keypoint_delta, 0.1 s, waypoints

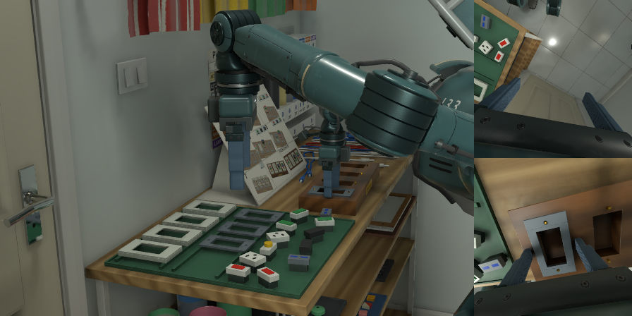R 235 523 1643, 0 100 0, 35 0 94, 76. L -2 274 963, 0 100 0, -9 0 -100, 110. Base. Camera 1396, -1 26 97, 100 3 0

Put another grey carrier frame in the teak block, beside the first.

R497476496499499501499499501 L500501500 B500500500
